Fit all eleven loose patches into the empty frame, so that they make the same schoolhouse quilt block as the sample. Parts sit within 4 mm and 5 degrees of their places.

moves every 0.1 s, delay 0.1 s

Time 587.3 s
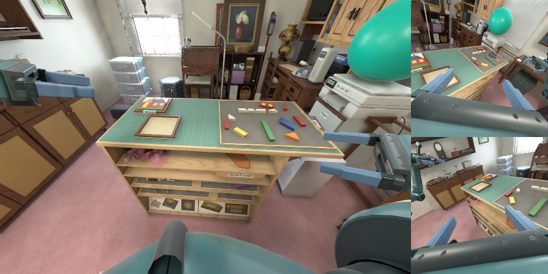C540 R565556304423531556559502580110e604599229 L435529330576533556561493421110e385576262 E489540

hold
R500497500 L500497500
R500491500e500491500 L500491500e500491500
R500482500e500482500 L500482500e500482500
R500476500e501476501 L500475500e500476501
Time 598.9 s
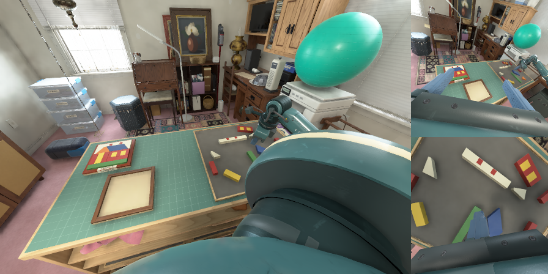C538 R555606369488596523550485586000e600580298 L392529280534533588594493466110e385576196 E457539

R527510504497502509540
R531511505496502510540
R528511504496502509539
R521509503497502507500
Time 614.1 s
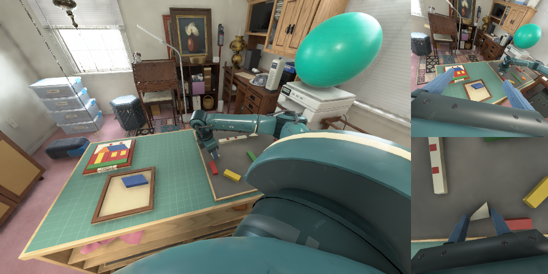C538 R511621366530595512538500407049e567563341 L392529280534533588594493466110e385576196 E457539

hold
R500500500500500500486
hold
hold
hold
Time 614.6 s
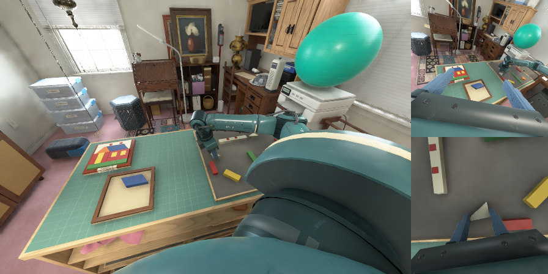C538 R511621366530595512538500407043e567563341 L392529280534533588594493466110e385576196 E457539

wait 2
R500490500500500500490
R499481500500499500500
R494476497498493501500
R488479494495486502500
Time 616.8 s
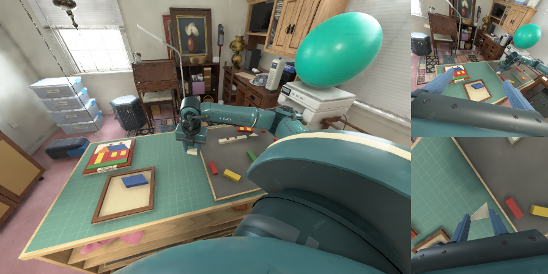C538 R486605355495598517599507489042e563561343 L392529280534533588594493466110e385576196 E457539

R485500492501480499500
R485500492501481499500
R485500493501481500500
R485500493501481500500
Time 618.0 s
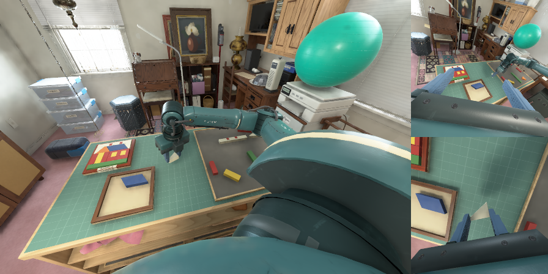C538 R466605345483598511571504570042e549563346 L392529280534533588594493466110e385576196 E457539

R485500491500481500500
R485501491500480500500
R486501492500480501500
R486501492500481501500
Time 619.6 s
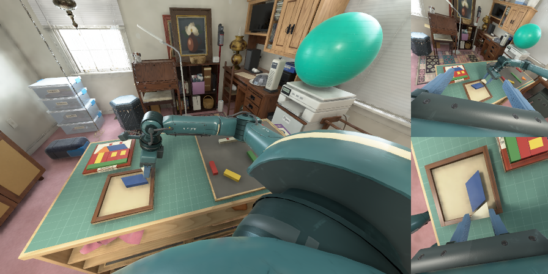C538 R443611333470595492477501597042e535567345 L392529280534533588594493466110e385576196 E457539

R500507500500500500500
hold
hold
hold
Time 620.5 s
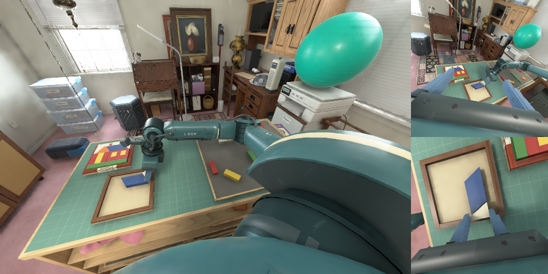C538 R443616333469595492476500597042e535569344 L392529280534533588594493466110e385576196 E457539

R498505499
R498506499
R499507499
R500507500
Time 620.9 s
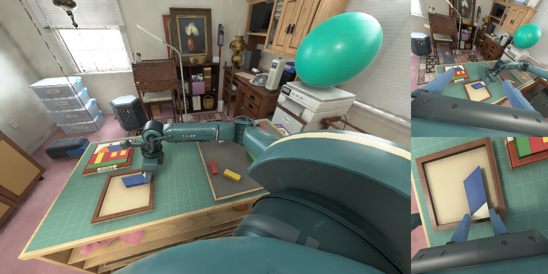C538 R442618332470595492476500597042e534570344 L392529280534533588594493466110e385576196 E457539

R500504501
hold
R500503502
hold
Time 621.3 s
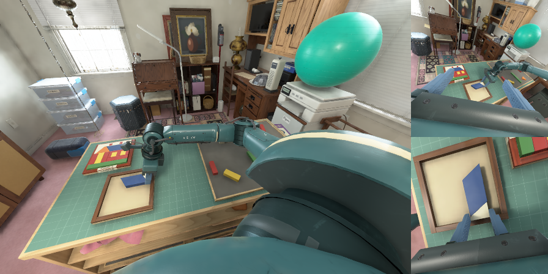C538 R442620332469595492476500597042e534571344 L392529280534533588594493466110e385576196 E457539

hold
hold
R500503502501500500510
R500503502501500500505
hold
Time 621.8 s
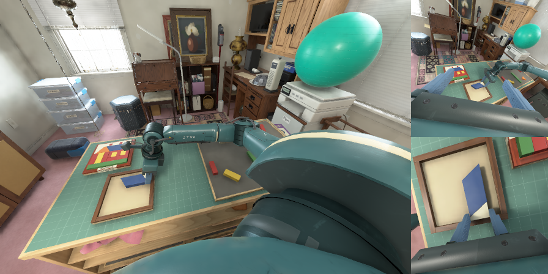C538 R442620333469595492476500597043e534571344 L392529280534533588594493466110e385576196 E457539

hold
R501497500
R501487500
R507475506500504499500
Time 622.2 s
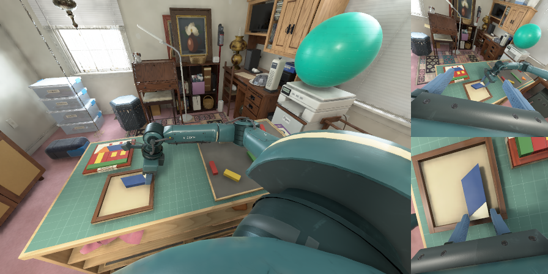C538 R443619333470595492476500597047e535570344 L392529280534533588594493466110e385576196 E457539

R520467516500510498500
R531470524502515496540
R536478527504517496540
R537487528505518497540
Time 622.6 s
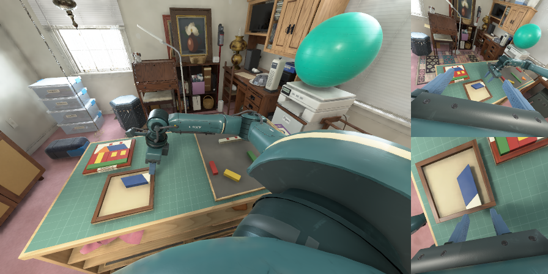C538 R450608339471596497488499599050e540565346 L392529280534533588594493466110e385576196 E457539

R537491529506518497540
R537494529506518498537
R536497528506518498500
R536499528506518499500
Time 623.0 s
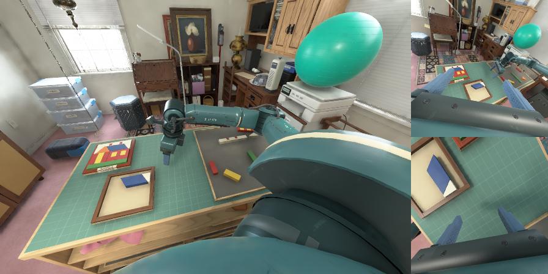C538 R465604350476596512514491599086e553560346 L392529280534533588594493466110e385576196 E457539

R538499529506518499500
R539499530505519500500
R539499530503519501500
R540500530502519501500
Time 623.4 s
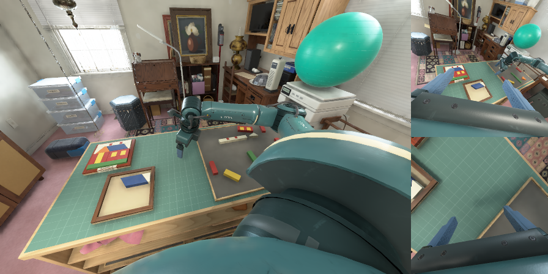C538 R481603362482595526539483590105e566557343 L392529280534533588594493466110e385576196 E457539

R541500530501519502500
R542500530500519502500
R542500529499519502500
R541500529500519502500
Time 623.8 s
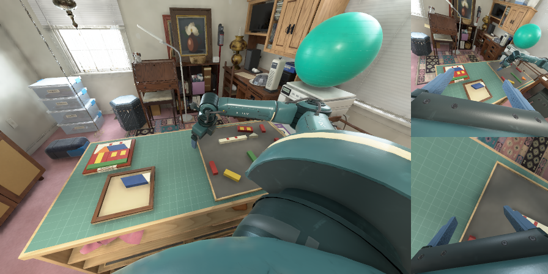C538 R498603375487594531563483576105e578552338 L392529280534533588594493466110e385576196 E457539

R541500530500519502500
R541500530500519503500
R541501529499519503500
R541500529499519503500
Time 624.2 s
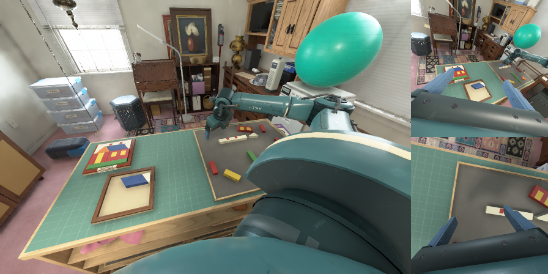C538 R515604387493594533582486556105e586547333 L392529280534533588594493466110e385576196 E457539

R541500529499518503500
R542501529499519504500
R542501529500519504500
R541502529501519503500
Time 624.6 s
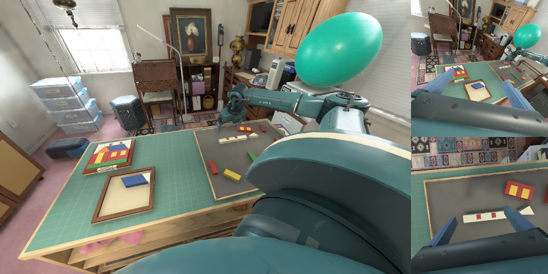C538 R533604399497595533595492531105e589544331 L392529280534533588594493466110e385576196 E457539

R540503530502519503500
R539506529503518503500
R537508527503516503500
R531510522503514503500
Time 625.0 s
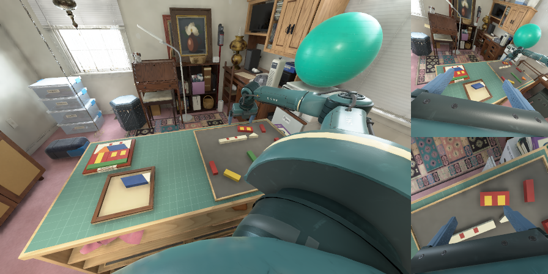C538 R550605412502594535600496504105e590544330 L392529280534533588594493466110e385576196 E457539

R525512517503511502500
R516513511503507501500
R507511506
R501508502501501500500
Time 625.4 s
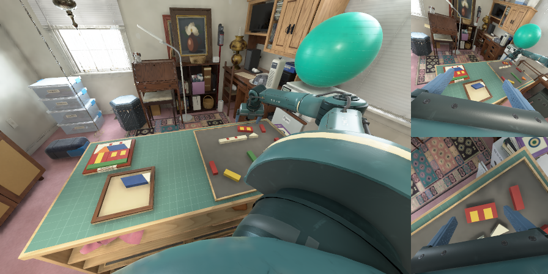C538 R561610419505593538599500488105e589545331 L392529280534533588594493466110e385576196 E457539

R500505500
hold
hold
hold
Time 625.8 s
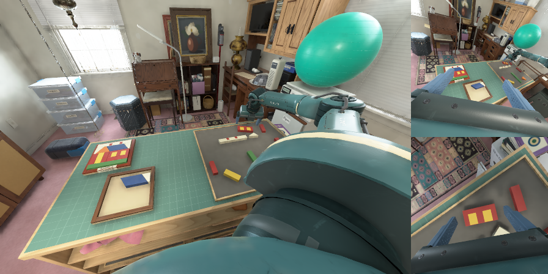C538 R561613420505592538599500487105e588546331 L392529280534533588594493466110e385576196 E457539

R499510500
R498519500500499499500
R498522500
R499516500500499500500
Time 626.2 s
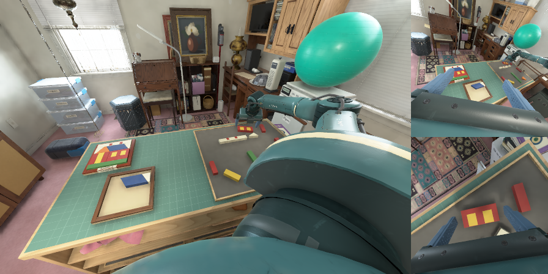C538 R561617420505592538599499488105e588547332 L392529280534533588594493466110e385576196 E457539

R500510500
R500505500e498498503
hold
hold
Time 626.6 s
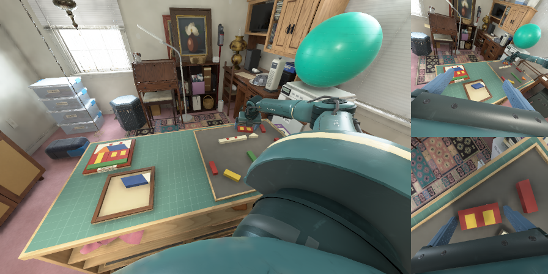C538 R560622420505592538599500488105e586549333 L392529280534533588594493466110e385576196 E457539

hold
R500500500500500500476
hold
hold
hold
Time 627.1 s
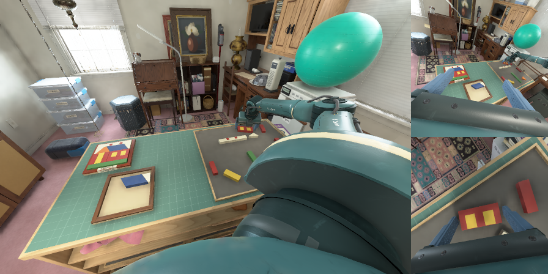C538 R560622420505592538599500488095e586548333 L392529280534533588594493466110e385576196 E457539

hold
hold
hold
R500500500500500500490
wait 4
R500491500
R498481498
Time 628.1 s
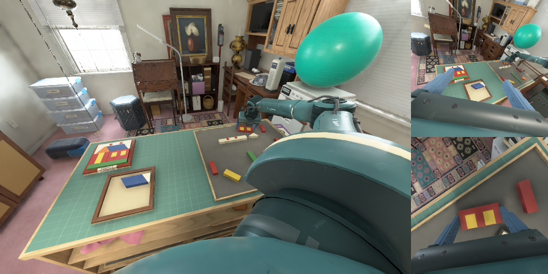C538 R560621420505592538599499488088e586548333 L392529280534533588594493466110e385576196 E457539

R488471490500499500500
R476468481500498500500
R466473473499497500500
R461482468499497501500
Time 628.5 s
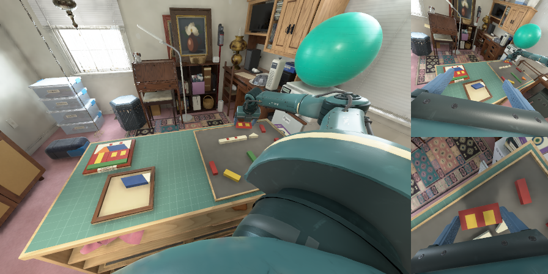C538 R552609413504592538600499491088e590544330 L392529280534533588594493466110e385576196 E457539

R458490466499496501500
R457495465498496501500
R457498465497496502500
R456499465497496503500
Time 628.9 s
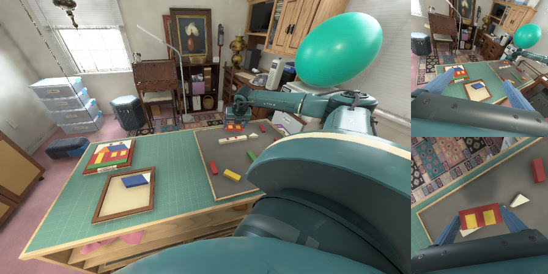C538 R536606400501593537600501495088e591543329 L392529280534533588594493466110e385576196 E457539

R456499466498496503500
R456499465497495504500
R456499465497495504500
R457499465498496504500
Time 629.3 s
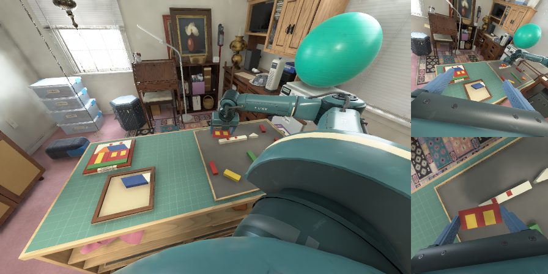C538 R518605386494594534600506502088e588545332 L392529280534533588594493466110e385576196 E457539

R456499465498496503500
R456499465497496503500
R456499466498496503500e476512514
R456499465498495503500
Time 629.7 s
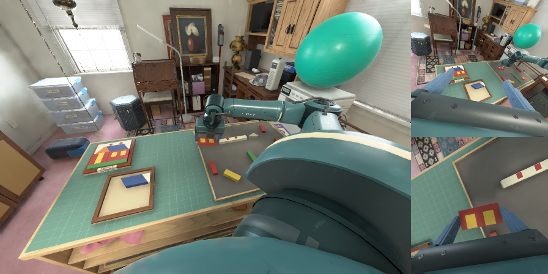C538 R500605371488595530599510507088e581551336 L392529280534533588594493466110e385576196 E457539

R457498465498495503500
R457499465497496503500
R457499465498496502500
R457500465499496501500
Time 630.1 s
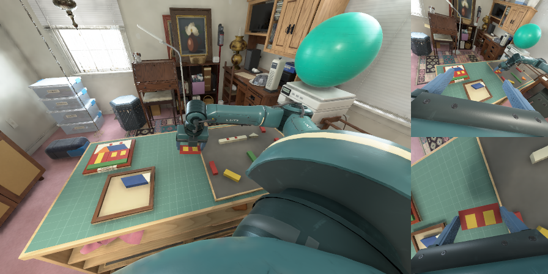C538 R481604356483595527598514513088e568557342 L392529280534533588594493466110e385576196 E457539

R457501465501497499500
R458502466502497498500
R458503467504497496500
R459503467505497495500e437508498
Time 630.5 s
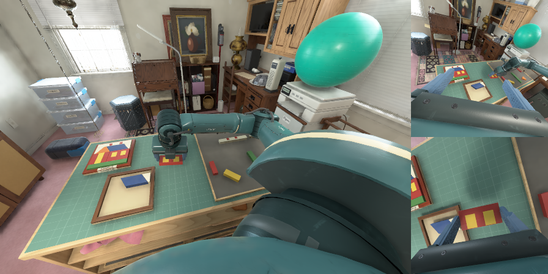C538 R464604342483595528598512518088e548564346 L392529280534533588594493466110e385576196 E457539

R459504466505498495500e436503494
R459506466505498495500e439495492
R462508468505497496500e445487491
R465509472504497497500e452486489
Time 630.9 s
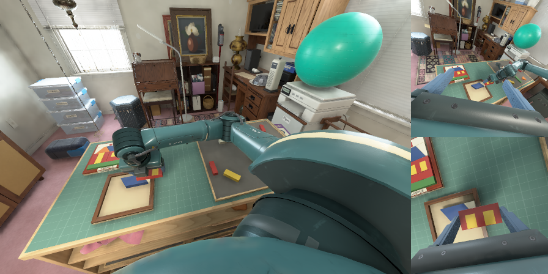C538 R447607328490593535598503522088e522566344 L392529280534533588594493466110e385576196 E457539

R473511478502498499500
R480513484
R490512492500499500500
R497510497
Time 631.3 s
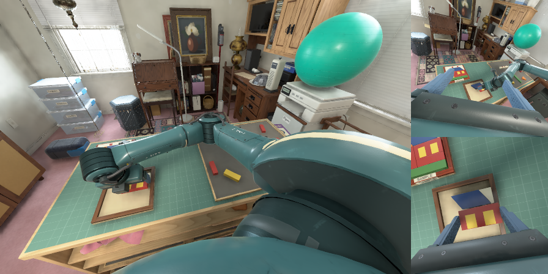C538 R436611320491592538597500524088e506563339 L392529280534533588594493466110e385576196 E457539

R500506500
R500503501
R500501500
hold
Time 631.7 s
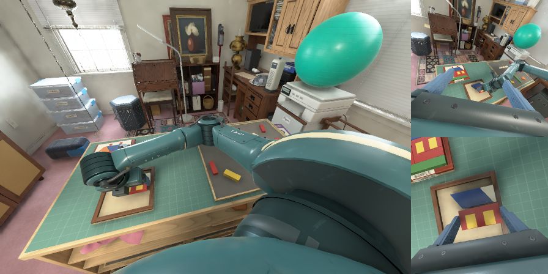C538 R436613320490592537597500525088e505564338 L392529280534533588594493466110e385576196 E457539

R500500500
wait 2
R500502501500501500500
R500504501
R500507501
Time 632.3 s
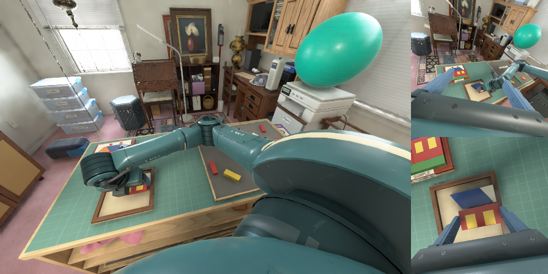C538 R436614320491592538597500524088e505565338 L392529280534533588594493466110e385576196 E457539

R500508500501500500500
R501507500
R500505500
R500505501
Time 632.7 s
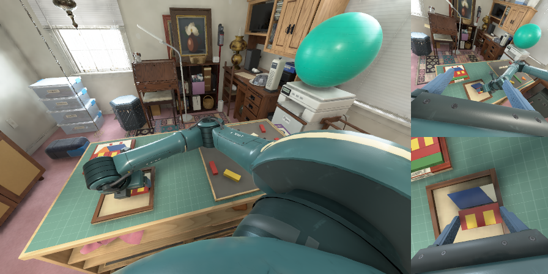C538 R436617320491592538597500524088e505566338 L392529280534533588594493466110e385576196 E457539

R500507500
R500506500
R500504500
R501502502
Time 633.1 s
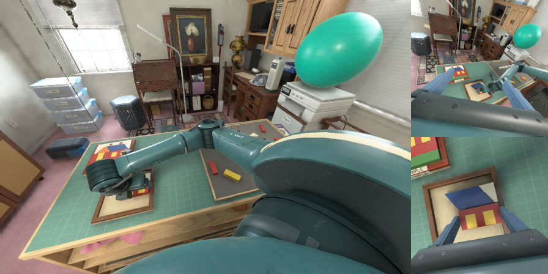C538 R436619320491592538597500524088e506567338 L392529280534533588594493466110e385576196 E457539

hold
R501500502
hold
hold
hold
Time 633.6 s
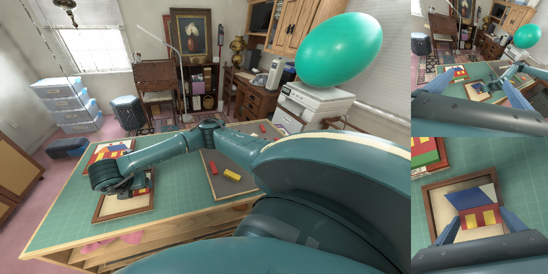C538 R436620321491592538597500524088e506567338 L392529280534533588594493466110e385576196 E457539

R501500500500500499510
R501500500500500499505
R500500500500500500500
hold
R500495500
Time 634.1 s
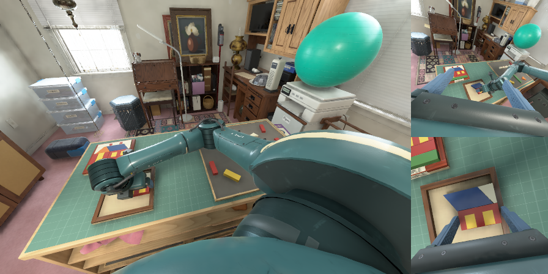C538 R436620321491592538597499524093e506567338 L392529280534533588594493466110e385576196 E457539

R500485500
R508474504499503501500
R522468512497507502500
R535471520495510503512
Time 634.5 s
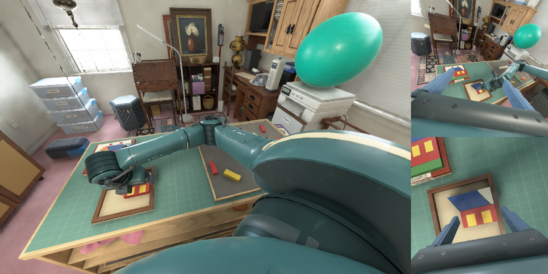C538 R439612322491592537598501521093e507565339 L392529280534533588594493466110e385576196 E457539

R542478526493512504500
R546486527493513506500
R547493528493513507500
R547497528493512508500
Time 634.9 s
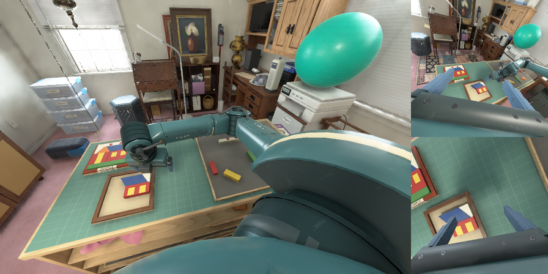C538 R459604334489595529599511501105e533561347 L392529280534533588594493466110e385576196 E457539

R547498528495512507500e568490500
R548499527496512506500e566487494
R549499528497512506500e564485488
R549500527499512504500e560482485
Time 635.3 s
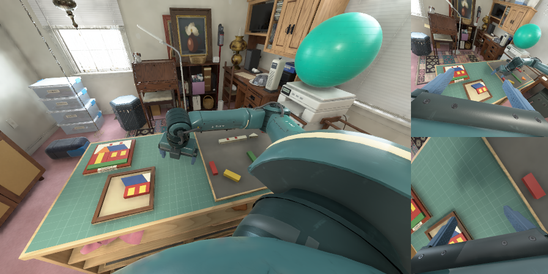C538 R476604344485596525597519485105e555559346 L392529280534533588594493466110e385577196 E457539

R550499526500513503500
R550499526500513501500
R552500525500513499500
R553500524501512498500
